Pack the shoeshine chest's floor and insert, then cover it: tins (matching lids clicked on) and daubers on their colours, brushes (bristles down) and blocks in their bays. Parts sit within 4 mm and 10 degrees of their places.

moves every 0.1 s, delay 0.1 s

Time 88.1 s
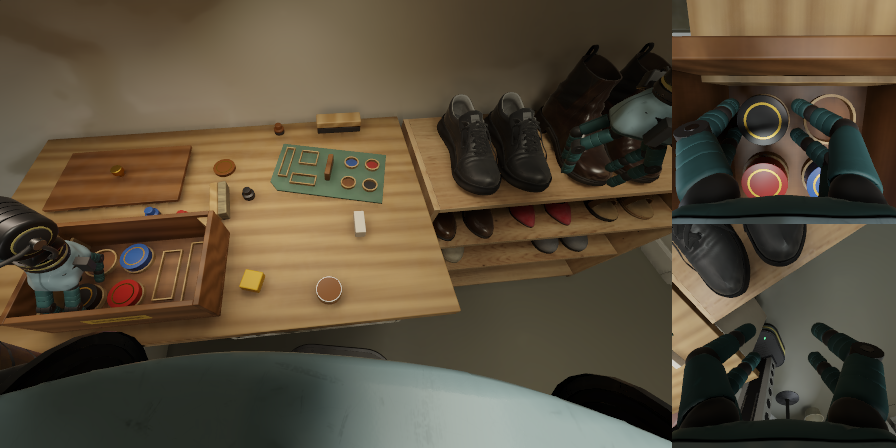C560 R612588329500600500591500459057t519463630i519536631m481536631r481464631e623550255 L374629290468595495491503600053t519515631i519446631m481444631r481515631e374548224

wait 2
L500494499
L500488499
L500476499e502503491
L500467499
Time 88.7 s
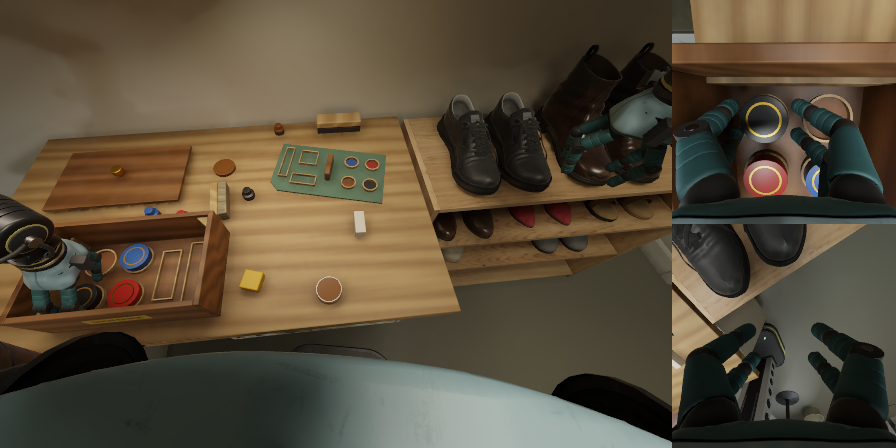C560 R612588329500600500591500459057t519463630i519536631m481536631r481464631e623550255 L374625290468595495491502600053t519515631i519446631m481444631r481515631e375548222

L500457499
L500453499
L500455499
L498463498
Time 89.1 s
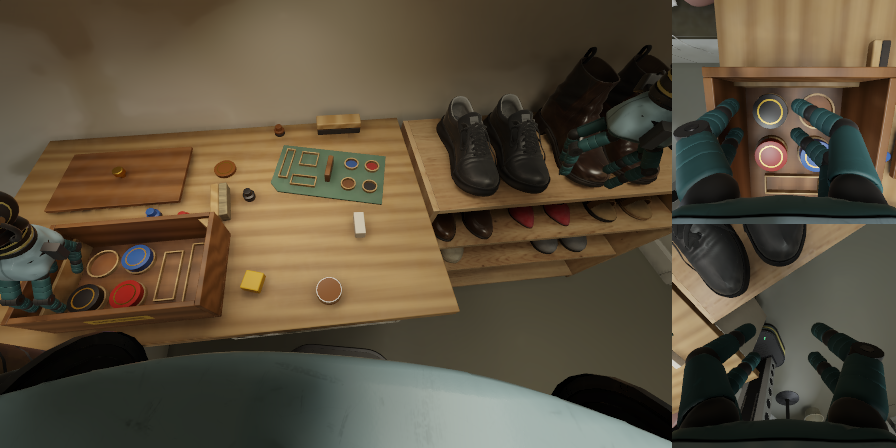C560 R612590329500600500591500459057t519463630i519536631m481536631r481464631e623550255 L374613290468595495491502600053t519515631i519446631m481444631r481515631e376549219

L492474496500500497500e503505491
L483484492501500492500
L472492487502500486500
L464497484503500481500
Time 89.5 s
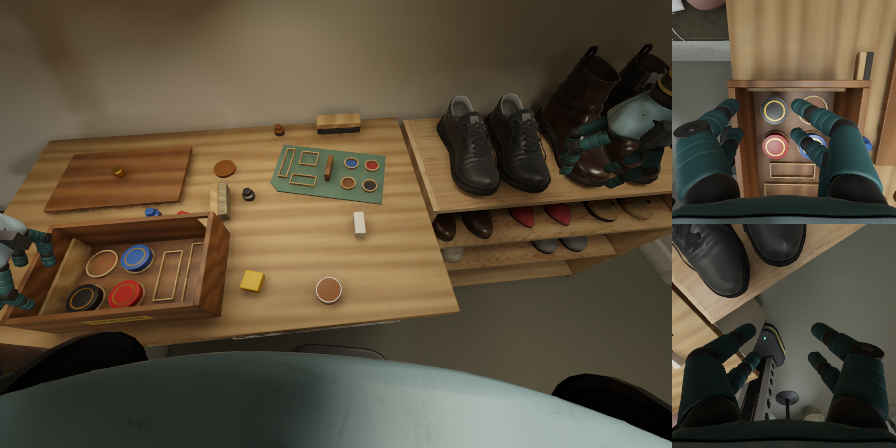C560 R612589329500600500591500459057t519463630i519536631m481536631r481464631e623550255 L370604288476597496491502600053t519515631i519446631m481444631r481515631e378550214

L463500483504500480500
L467501485504500483500
L476501488503500488500
L484501492e501506499
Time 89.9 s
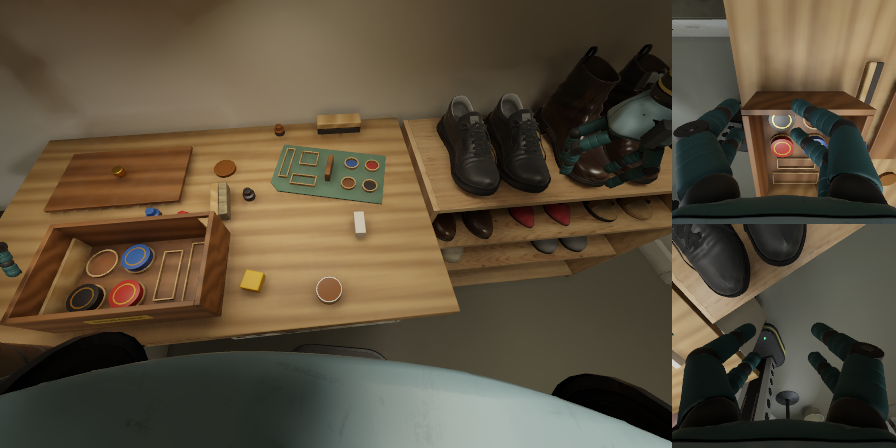C560 R612589329500600500591500459057t519463630i519536631m481536631r481464631e623550255 L359604283498600500492500600053t519515631i519446631m481444631r481515631e381551210

L492500495500500497500e500504500
hold
L499500498
hold
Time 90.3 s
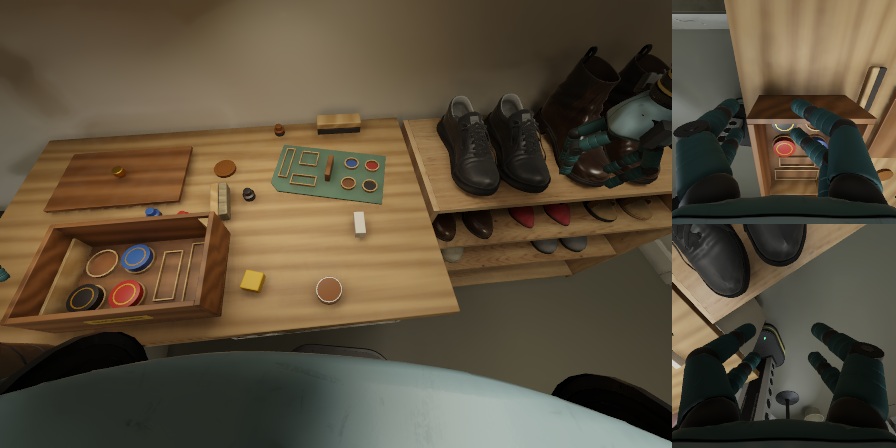C560 R612589329500600500591500459057t519463630i519536631m481536631r481464631e623550255 L356604282501600500492500600053t519515631i519446631m481444631r481515631e380552210

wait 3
L503496503t500522500i500518500m500520500r500521500
L507493508
L516492520500501500500i500515500m500516500
L524494532500502500500
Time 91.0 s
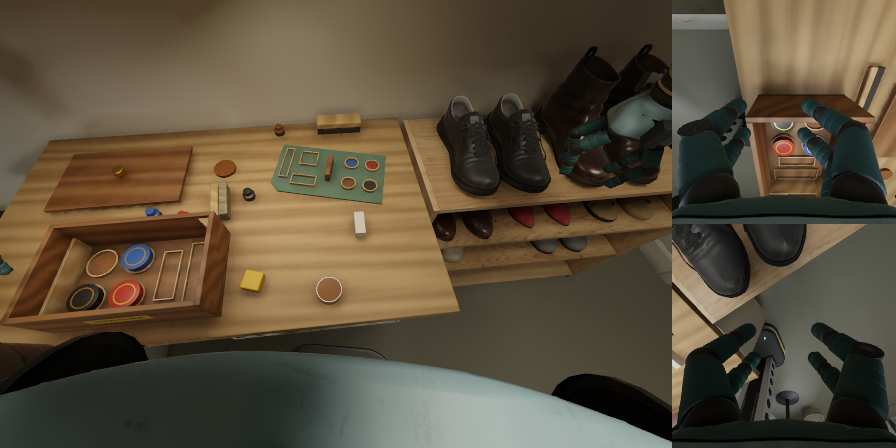C560 R612589329500600500591500459057t519463630i519536631m481536631r481464631e623550255 L358603284501600500492500600058t519534631i519459631m481459631r481531632e379552212

L532497542500503500500e485499534
L536500549501504500500e485500540
L538503551501504500500e485499546
L539503552501505500500e488497550
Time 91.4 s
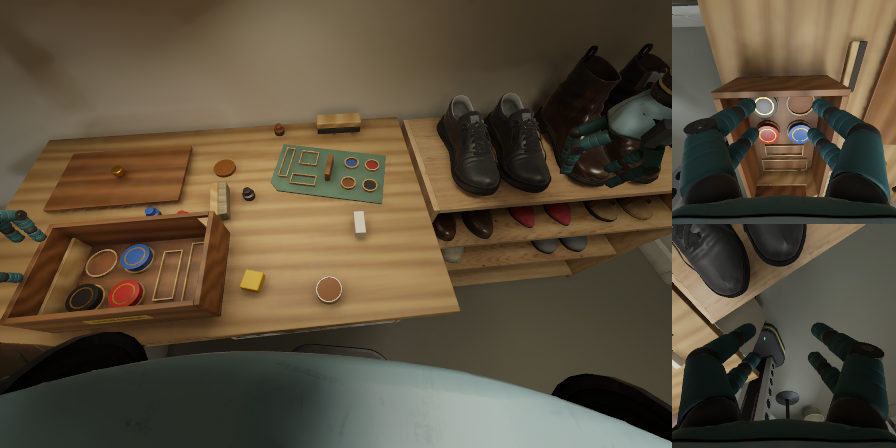C560 R612589329500600500591500459057t519463630i519536631m481536631r481464631e623550255 L369602299500600500496500600058t519537631i519463631m481463631r481536631e374551225

L539505551500505500500e491498553
L540504552501506500500
L539505552501506500500
L539504552501506500500
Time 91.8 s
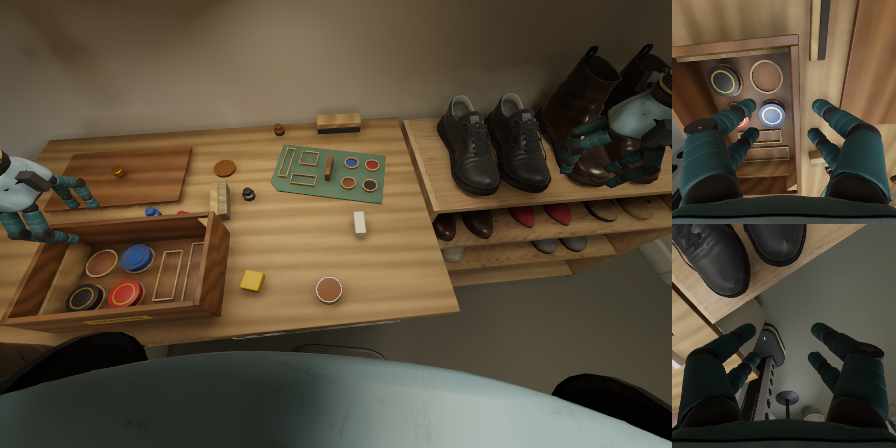C560 R612589329500600500591500459057t519463630i519536631m481536631r481464631e623550255 L381603315500600499501501600058t519537631i519463631m481463631r481536631e372550239

L539504552501506500500
L539504552501506500500
L539505552501506500500
L539505552501506500500
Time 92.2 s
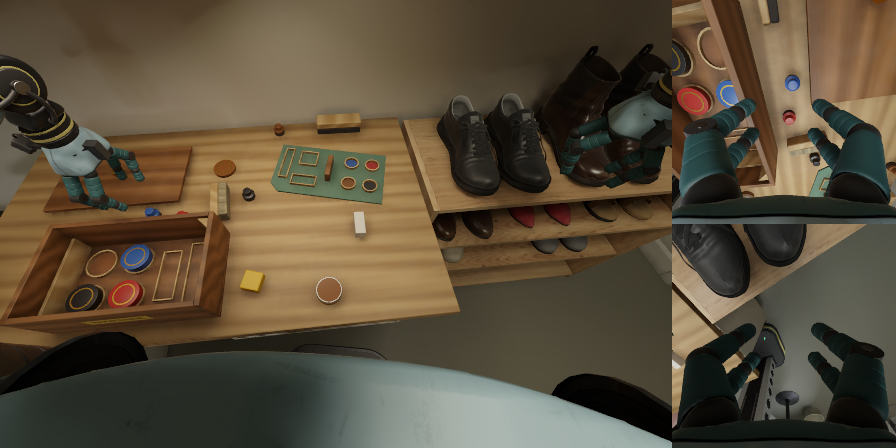C560 R612589329500600500591500459057t519463630i519536631m481536631r481464631e623550255 L396605335500600499509501600058t519537631i519463631m481463631r481536631e375550265

L539505552501505500500e525498557
Re499502502 L538505552501505500500e531498554
L536507549502505500500e533499551
L534510546502505500500
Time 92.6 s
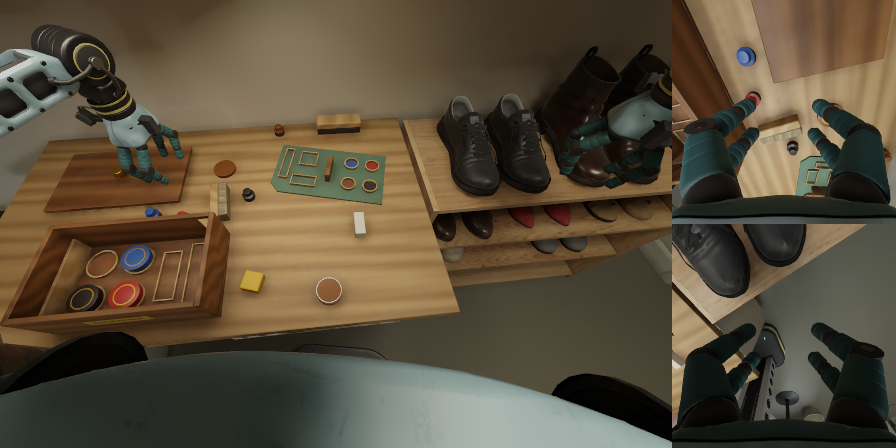C560 R612589329500600500591500459057t519463630i519536631m481536631r481464631e623550254 L410608354500600499516501599058t519537631i519463631m481463631r481536631e385550284

L529513540502504500500
L525517534501503500500
L519522527501502500500
L515526521501502500500
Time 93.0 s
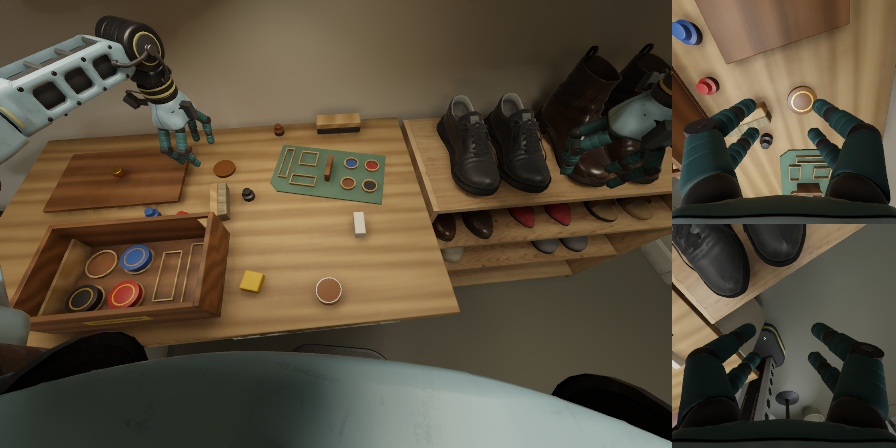C560 R612589329500600500591500459057t519463630i519536631m481536631r481464631e623550254 L419612366500600499520501598058t519537631i519463631m481463631r481536631e394551294

L509530514
L504531508
L501526504501501501500
L500519501
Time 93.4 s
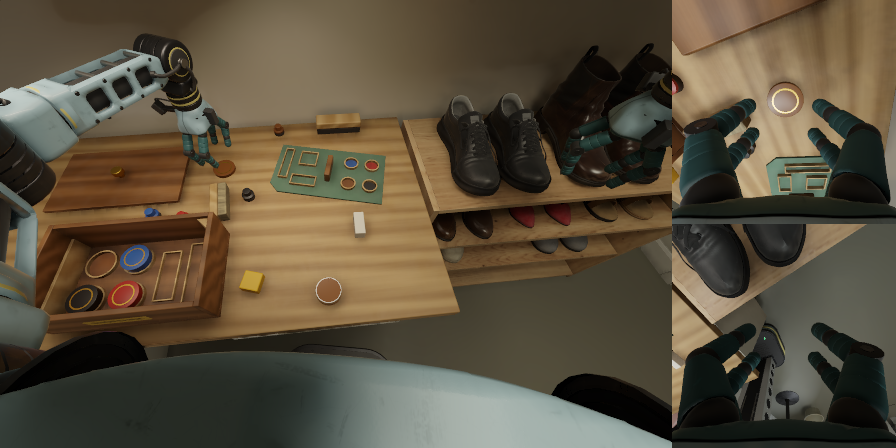C560 R612589329500600500591500459057t519463630i519536631m481536631r481464631e623550254 L424623372500600499522501598058t519537631i519463631m481463631r481536631e403556300

hold
L499504499
hold
hold
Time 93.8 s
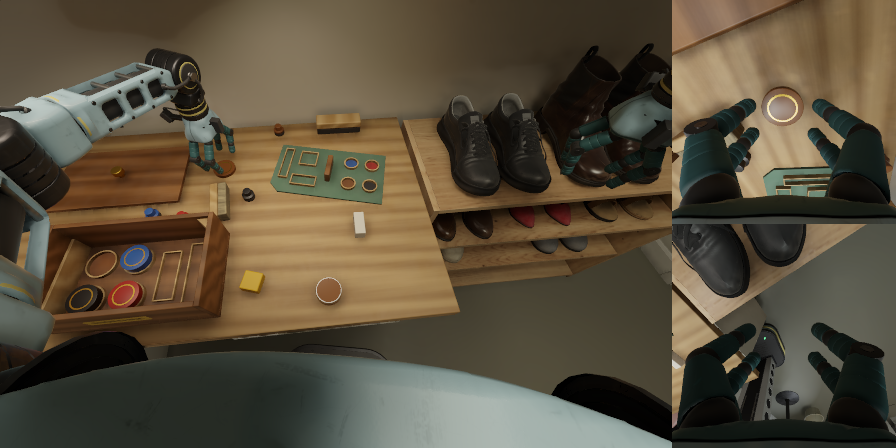C560 R612589329500600500591500459057t519463630i519536631m481536631r481464631e623550254 L424626373499600500523500597058t519537631i519463631m481463631r481536631e404557300

hold
L500501497500500499500
L500504496
L500509496
L500514498501500499500
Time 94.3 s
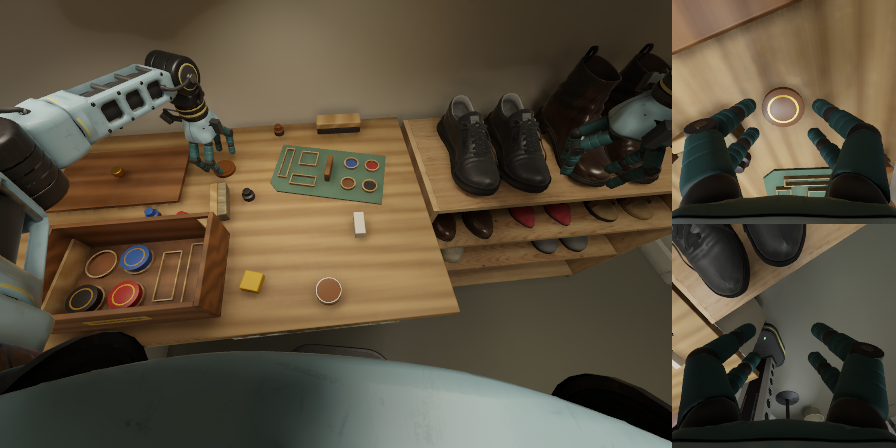C560 R612589329500600500591500459057t519463630i519536631m481536631r481464631e623550254 L424628372500600500522500597058t519537631i519463631m481463631r481536631e403558300

L500515499
L500514499
L499511499
L499508499
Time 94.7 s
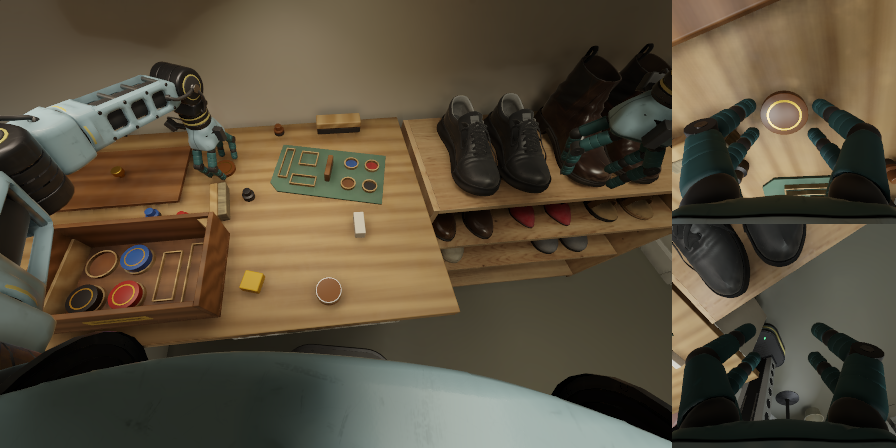C560 R612589329500600500591500459057t519463630i519536631m481536631r481464631e623550254 L424633372501600500522499597058t519537631i519463631m481463631r481536631e404560300

hold
L500502499
hold
hold
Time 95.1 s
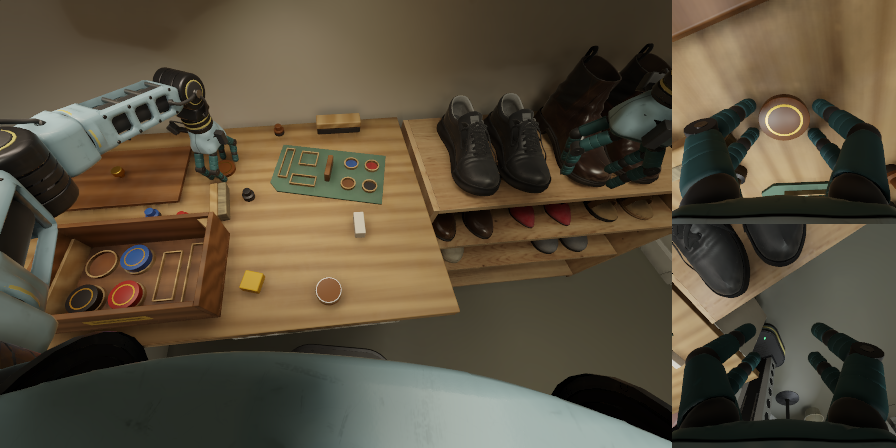C560 R612589329500600500591500459057t519463630i519536631m481536631r481464631e623550254 L424634372501600500522499597058t519537631i519463631m481463631r481536631e404560300

L500501499500500500500
hold
Lm500501500
hold
hold
hold
L500502499
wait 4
Lr500500499
Li500501500
Li500501501
Lm500501500
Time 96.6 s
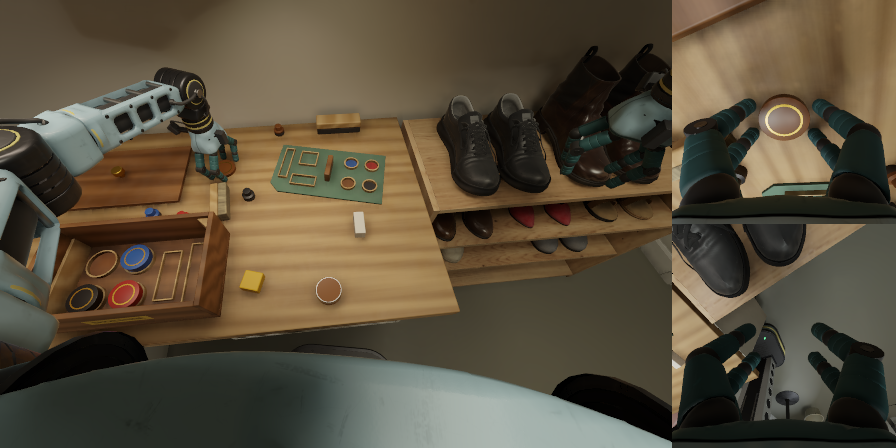C560 R612589329500600500591500459057t519463630i519536631m481536631r481464631e623550255 L424634373500600500523500597058t519537631i519463631m481463631r481536630e405560301

Lr500500501
Lt500495500i500505500m500506500r500495501
L499500499m500505500
L499498499t500495500m500505500r500495500
L499498499t500495500i500505500m500505500r500495500
Lt500495500i500505500m500505500r500495500
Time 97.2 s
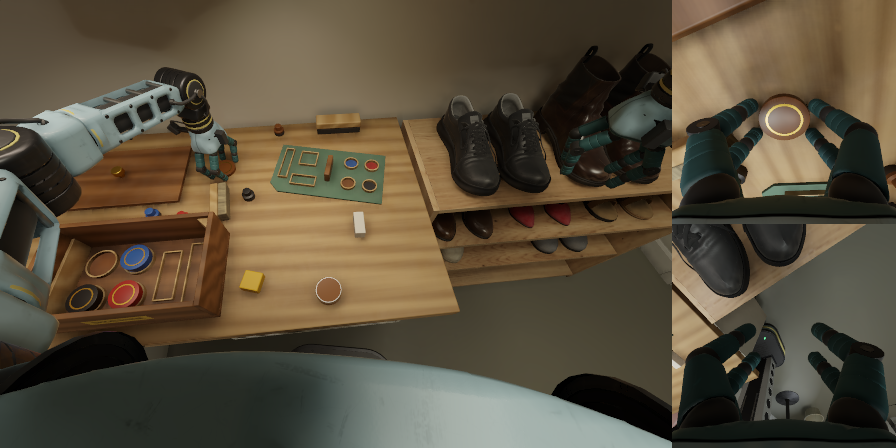C560 R612589329500600500591500459057t519463630i519536631m481536631r481464631e623550255 L424634372500600500523500597050t519532631i519466631m481468631r481533631e404560300

Lt500495500i500505500m500505500r500495500
Lt500501500i500501500m500500499r500499500
Lt500496499i500508498m500508498r500493498
Lt500490497i500515496m500516496r500485496
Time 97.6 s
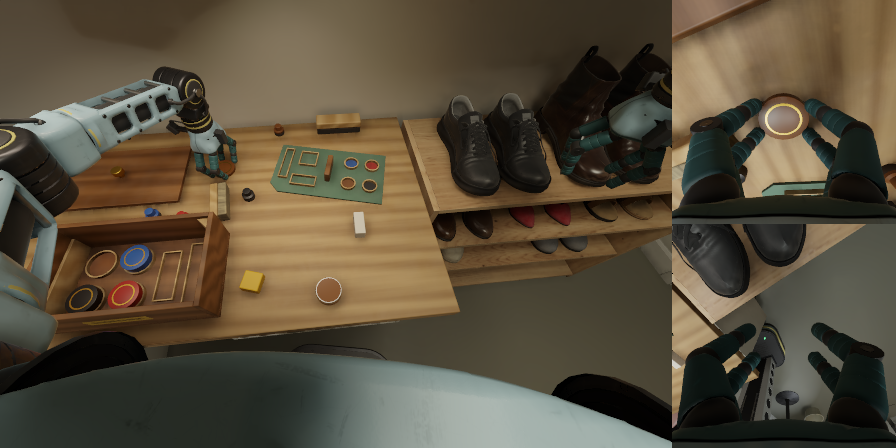C560 R612589329500600500591500459057t519463630i519536631m481536631r481464631e623550254 L424634372501600500522500597044t519529631i519469631m481470631r481530631e404560300

Lt500486496i500521494m500521494r500479494
Lt499488497i500518495m500518495r500481495
Lt499491499i500514497m500514497
Lt499490498i500515496m500515496r500484496
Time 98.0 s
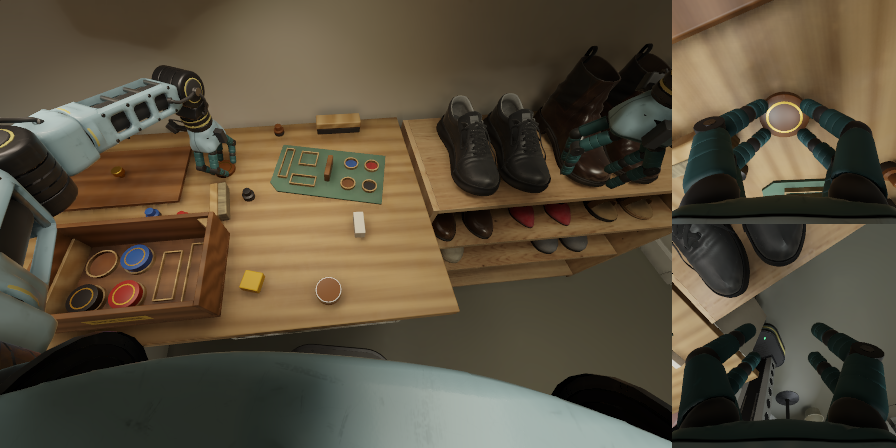C560 R612589329500600500591500459057t519463630i519536631m481536631r481464631e623550255 L424633373501600501522499597032t519524630i519476630m481477629r481523630e404560300

L499500499i500517495m500517495r500483495
L499495498t499489497i500517495
L500485497
L503473495500501500500
L509466489
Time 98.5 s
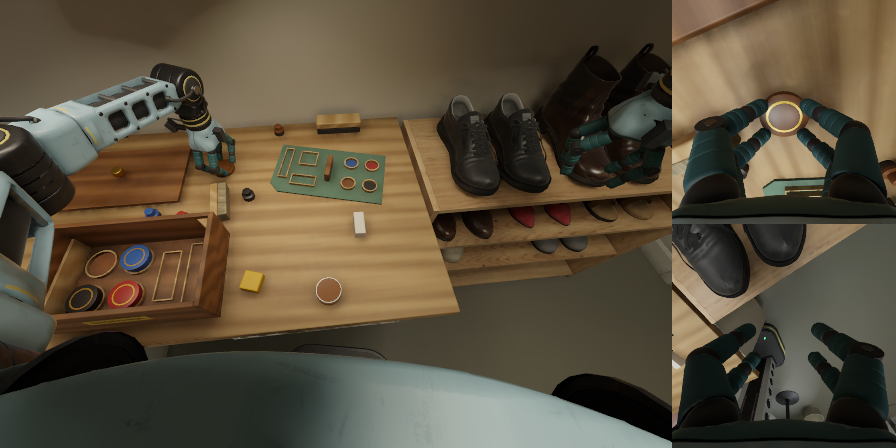C560 R612589329500600500591500459057t519463630i519536631m481536631r481464631e623550254 L424630372501600500523499597032t519524630i519476630m481477630r481523630e402558299

L515466481500501500500
L523472472500501500500
L530478465499502500500
L536485457499502500500
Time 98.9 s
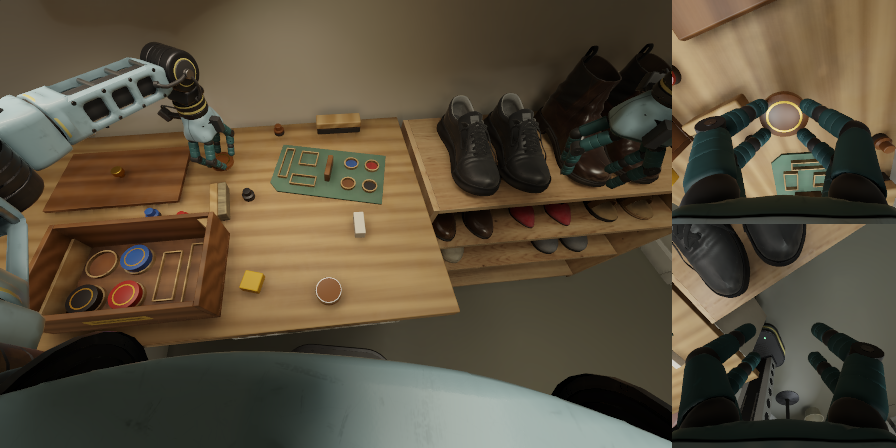C560 R612589329500600500591500459057t519463630i519536631m481536631r481464631e623550254 L430619366500600501524499597032t519524630i519476630m481477630r481523630e396554295

L541490452499503499500e489493491
L544495448499503499500
L546497446499503499500
L547498445499503500500
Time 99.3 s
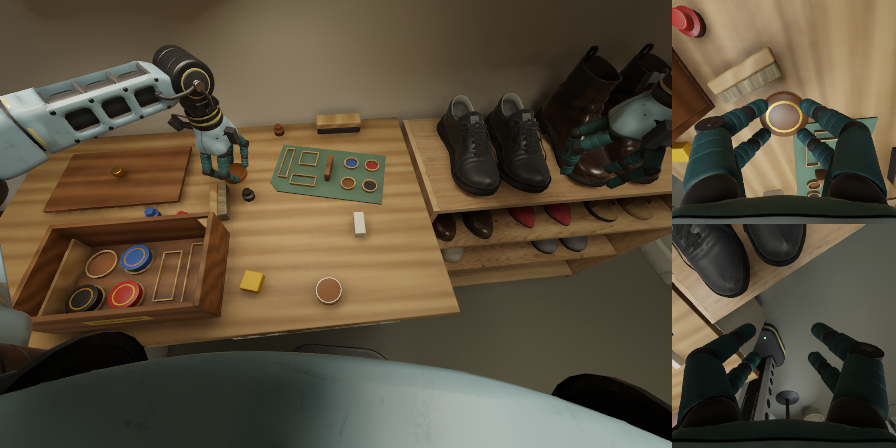C560 R612589329500600500591500459057t519463630i519536631m481536631r481464631e623550254 L442616352500600501527499596032t519524630i519476630m481477630r481523630e393552292

L546499445499504500500
L546500445
L547500446499504499500
L547499446499504499500
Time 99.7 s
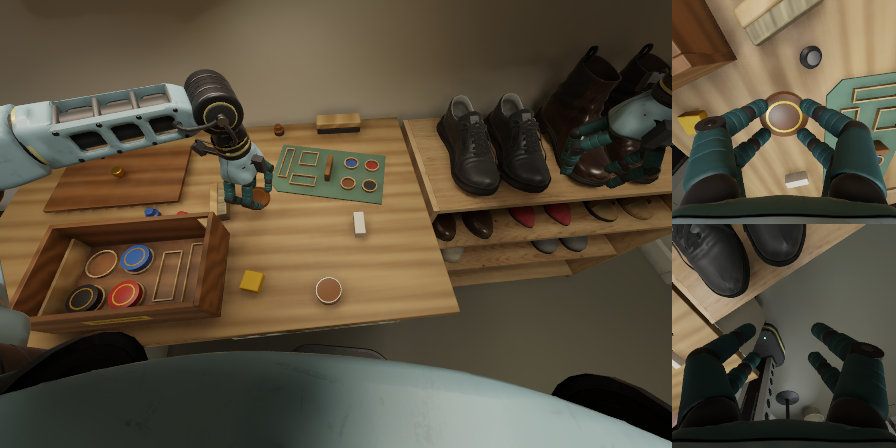C560 R612589329500600500591500459057t519463630i519536631m481536631r481464631e623550255 L460616331500600502531499595032t519524630i519476630m481477630r481523630e394552293

L547499446499504499500
L547499445499503499500e527499521
L547499445499503499500e533500523
L547500445499503500500
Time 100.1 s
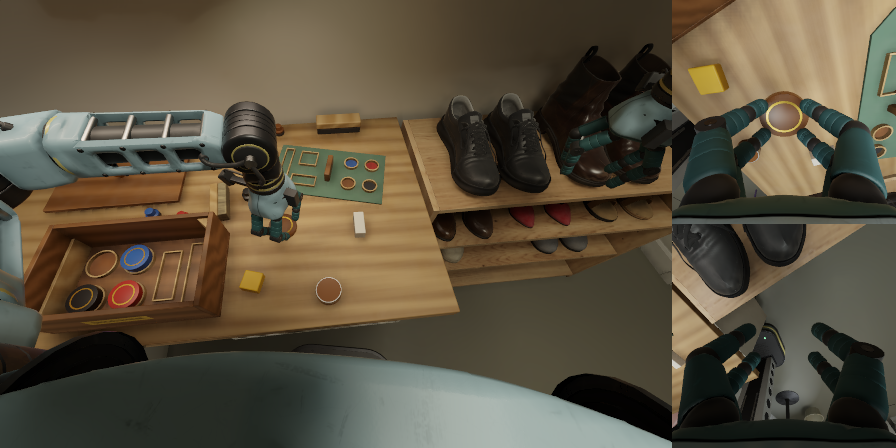C560 R612589329500600500591500459057t519463630i519536631m481536631r481464631e623550255 L476615312500600502535498594032t519524630i519476630m481477630r481523630e402552300

L546501446499503500500
L544504449
L540507453499502499500
L531512463499502499500
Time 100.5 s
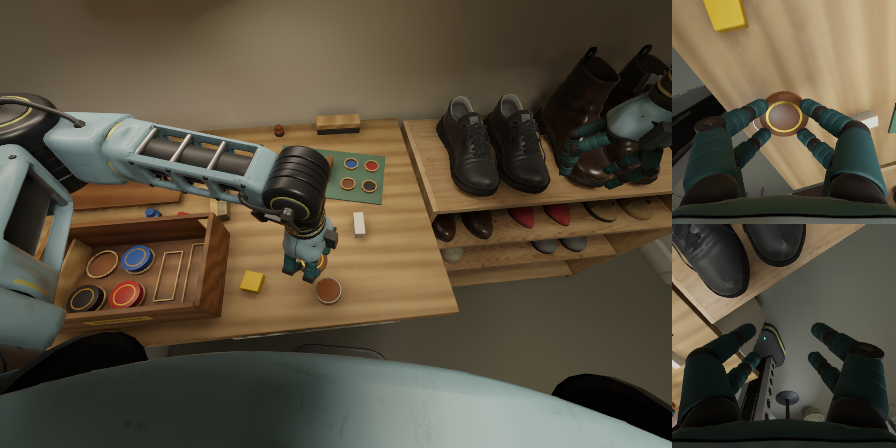C560 R612590329500600500591500459057t519463630i519536631m481536631r481464631e623550255 L492617294500600501538499593032t519524630i519476630m481477630r481523630e419555308

L521517474
L510518485
L504516493
L500510497
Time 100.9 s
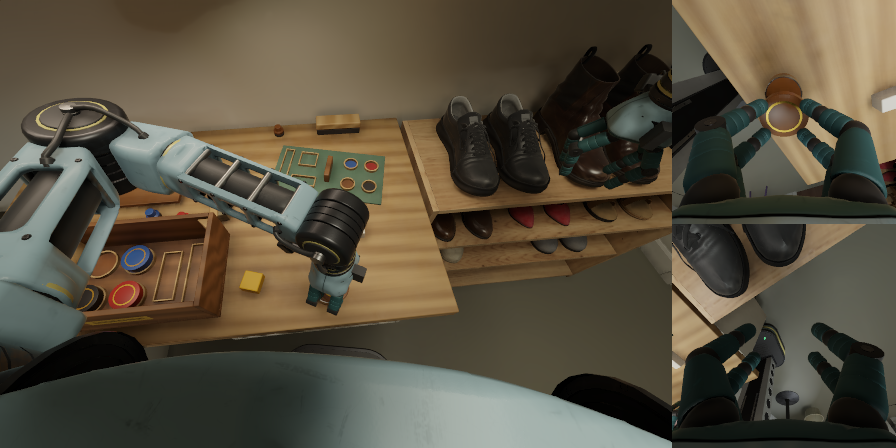C560 R612590329500600500591500459057t519463630i519536631m481536631r481464631e622550255 L499622286500600501539499592032t519524630i519476630m481477630r481523630e427559309

hold
hold
hold
hold
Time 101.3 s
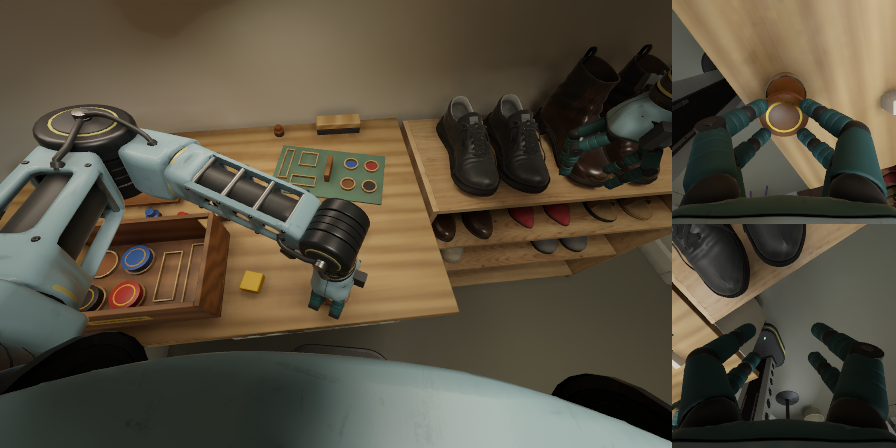C560 R612590329500600500591500459057t519463630i519536631m481536631r481464631e623550255 L499624286500600500539499592032t519524630i519476630m481477630r481523630e427560309

hold
hold
L498499500
hold
hold
L499500499
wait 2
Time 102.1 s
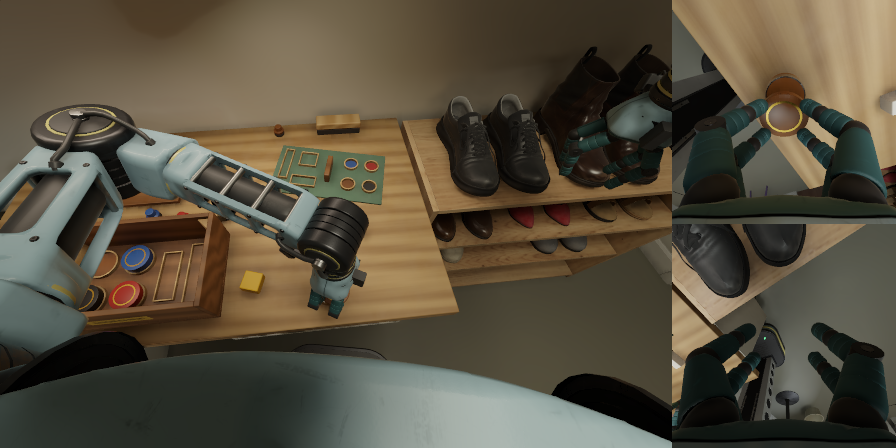C560 R612590329500600500591500459057t519463630i519536631m481536631r481464631e623550255 L499624286500600500539499592032t519524630i519476630m481477630r481523630e426560309

L497501501
L494503502
L490505504
L489506504499500500500
L491509503
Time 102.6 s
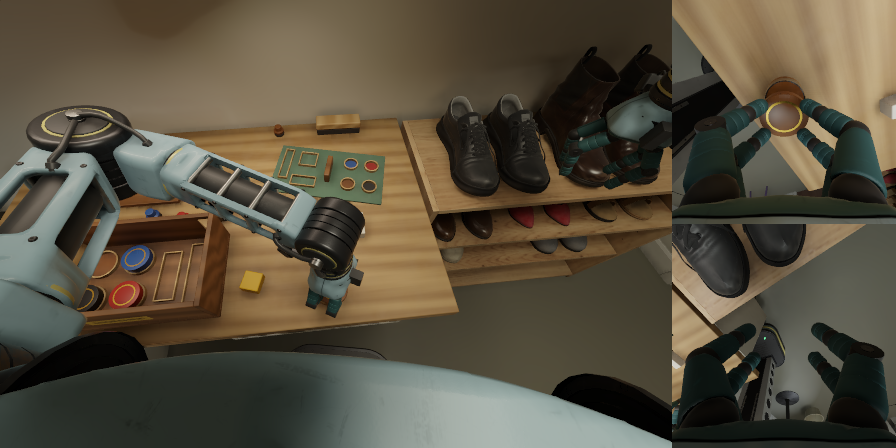C560 R612590329500600500591500459057t519463630i519536631m481536631r481464631e623550255 L497625287500600500539499592032t519524630i519476630m481477630r481523630e423560309

L495512501
L498512500
L499510500
L499506500
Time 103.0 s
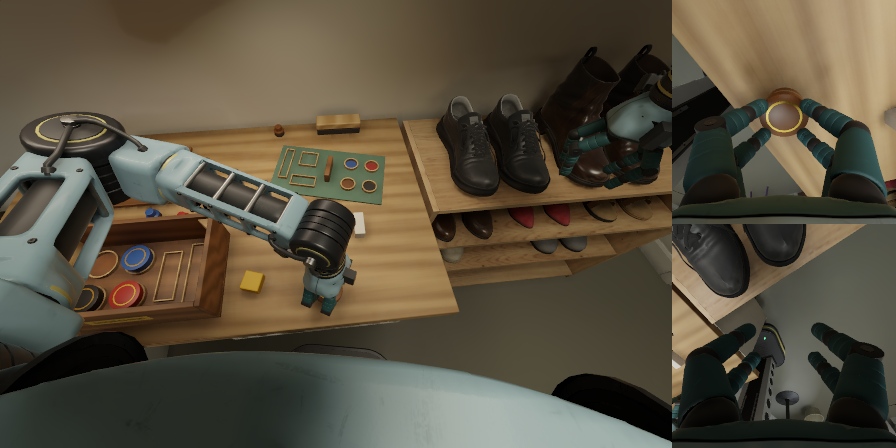C560 R612590329500600500591500459057t519463630i519536631m481536631r481464631e623550255 L495629288500600499539501592032t519524630i519476630m481477630r481523630e422562308

L499503499
hold
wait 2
L499504499
L499508499
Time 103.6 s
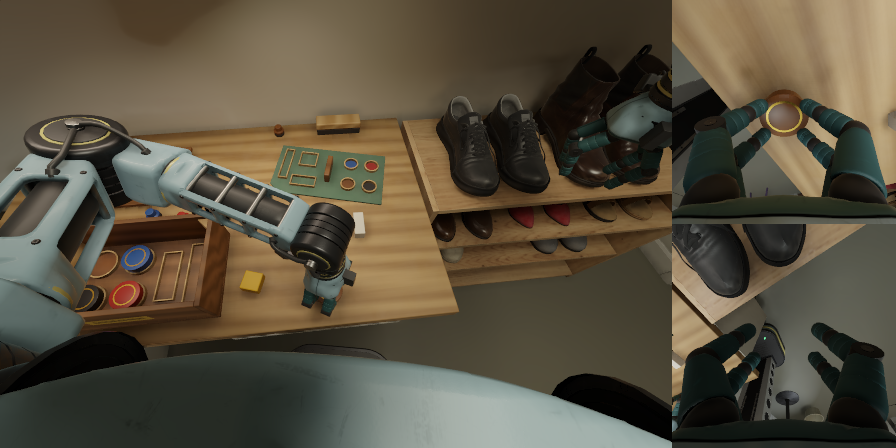C560 R612590329500600500591500459057t519463630i519536631m481536631r481464631e623550255 L495630288500600500539500592032t519524630i519476630m481477630r481523630e423562308

L499512499500500500500
L499515499
L499515499
L499513499
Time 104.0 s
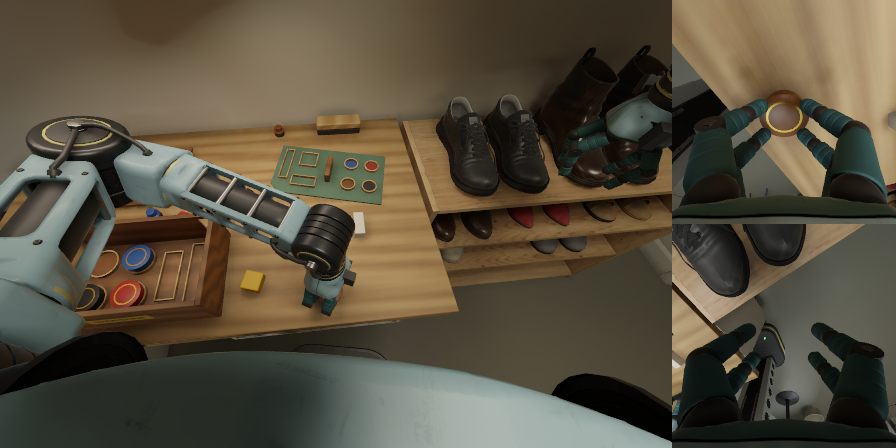C560 R612590329500600500591500459057t519463630i519536631m481536631r481464631e623550256 L496631289500600501539499592032t520524630i519476630m481477630r481523630e423563309

L499500501500500500500
hold
hold
hold
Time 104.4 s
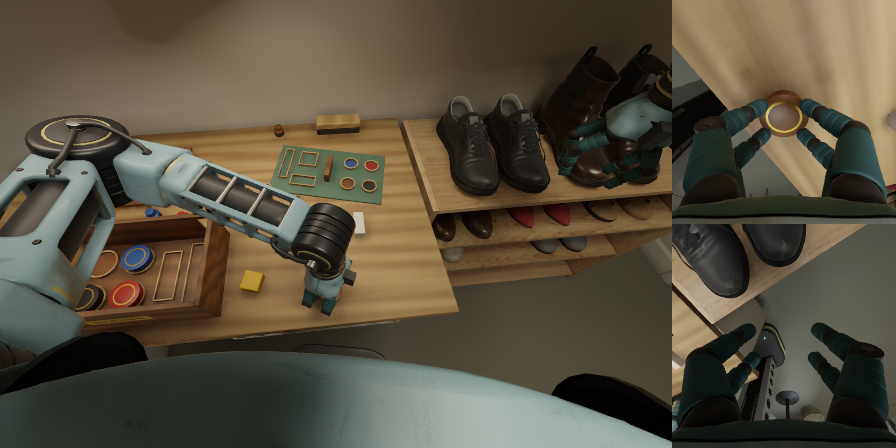C560 R612590329500600500591500459057t519463630i519536631m481536631r481464631e622550255 L495630288500600500539500592032t520523630i519476630m481477630r481523630e422563308

hold
L499498498
L499496497
hold
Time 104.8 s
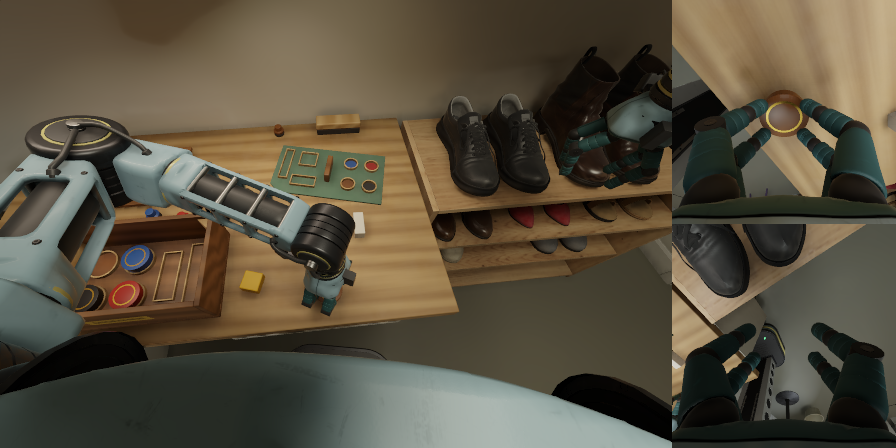C560 R612590329500600500591500459057t519463630i519536631m481536631r481464631e623550255 L495630288500600500539500592032t520524630i519476630m481477630r481523630e423563308

hold
hold
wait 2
L499498499t499491498i500515496m500515496r500485496
L499497499t499496499i500508498m500507498r500493498
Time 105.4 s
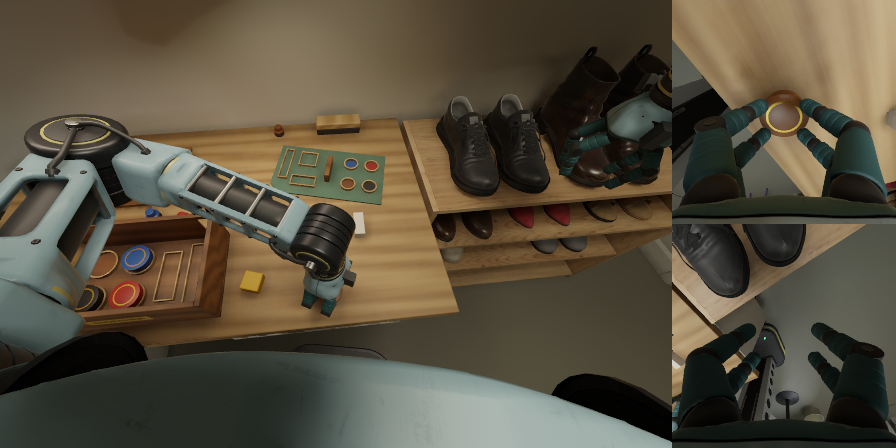C560 R612590329500600500591500459057t519463630i519536631m481536631r481464631e623550255 L495629287500600500539500592032t520524630i519476630m481477630r481523630e423562308

Lt499502501i500499501m500498501r500502501
Lt499504501i500496501m500495501r500505501
Lt499505501i500495501m500494501r500506501
Lr500504500
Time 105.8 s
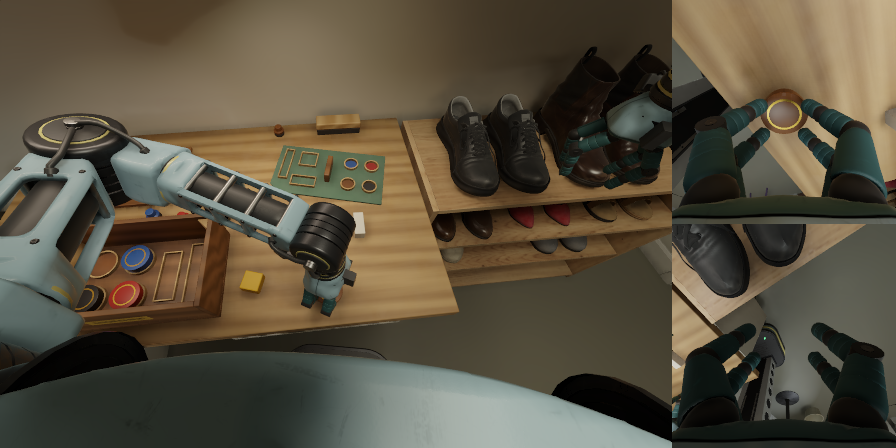C560 R612590329500600500591500459057t519463630i519536631m481536631r481464631e623550255 L495629287500600500539499592038t519527631i519473631m481474631r481527631e423562308

Lt500501500i500498500m500498500
hold
hold
L499499499t500508500i500492500m500492500r500508500
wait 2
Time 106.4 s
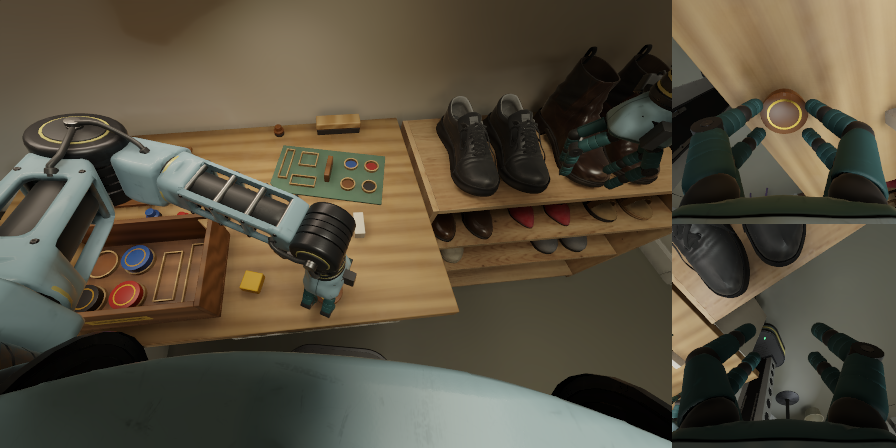C560 R612590329500600500591500459057t519463630i519536631m481536631r481464631e623550255 L495629287500600500539499592051t519534631i519467631m481467631r481533631e423562308

Li500497500
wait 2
L499499500
hold
L499498500
L499499500499500500500
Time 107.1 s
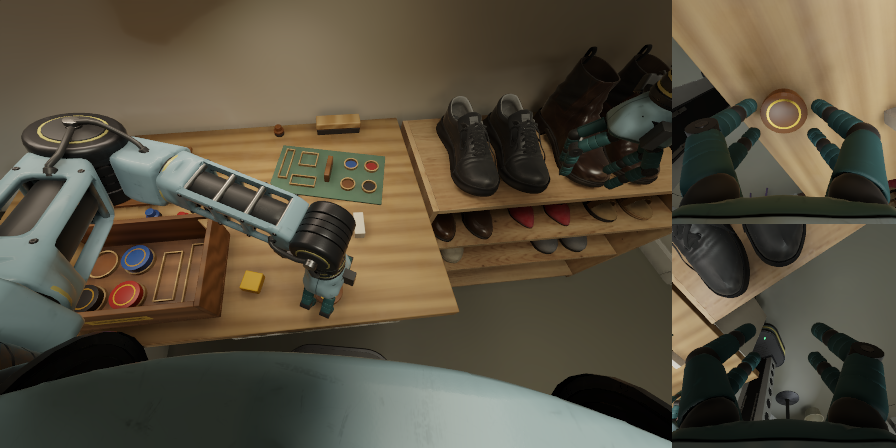C560 R612590329500600500591500459057t519463630i519536631m481536631r481464631e623550255 L495628288500600500539500592056t519536631i519464631m481464631r481536631e422562308

L499502500
L499507499
L498511499
L498513499
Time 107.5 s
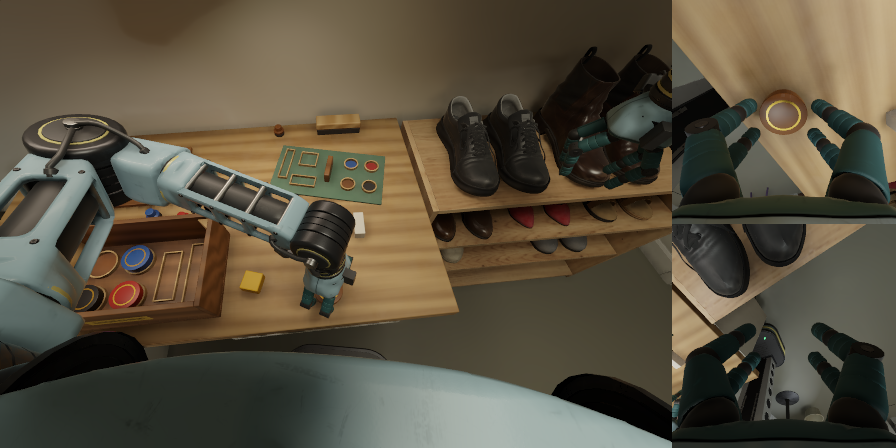C560 R612590329500600500591500459057t519463630i519536631m481536631r481464631e623550255 L495630288500600499539500592056t519536631i519464631m481464631r481536631e422563308

L499511499
hold
hold
hold
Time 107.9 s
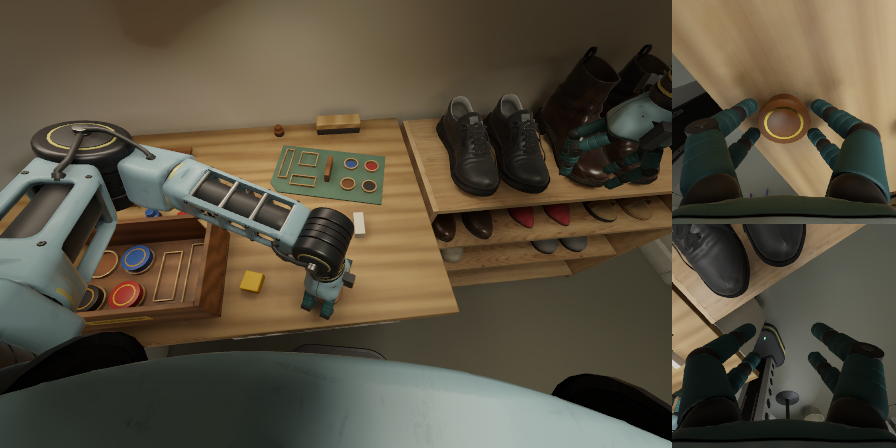C560 R612590329500600500591500459057t519463630i519536631m481536631r481464631e623550255 L495633288500600499539500592056t519536631i519464631m481464631r481536631e423564308

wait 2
Lt500517500r500513500
hold
Lr500511500
Lr500508500
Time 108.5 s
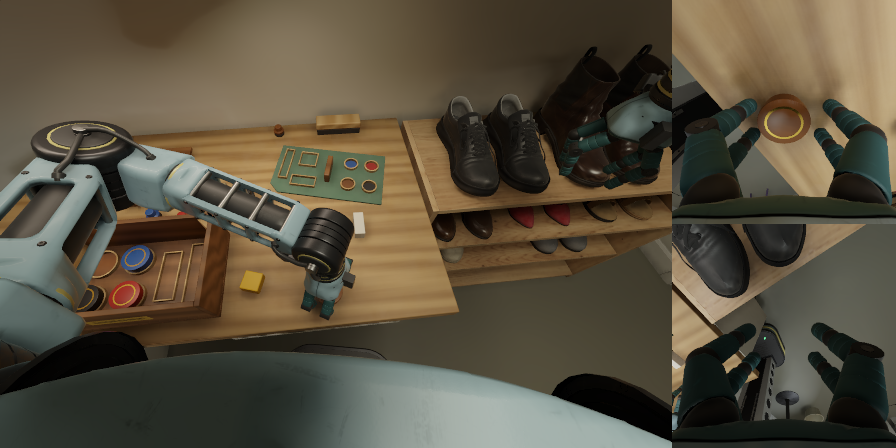C560 R612590329500600500591500459057t519463630i519536631m481536631r481464631e623550255 L495633288500600499539500592071t519552631i519464631m481464631r481547631e423564308

Lr500506500
hold
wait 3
Li500511500m500511500
hold
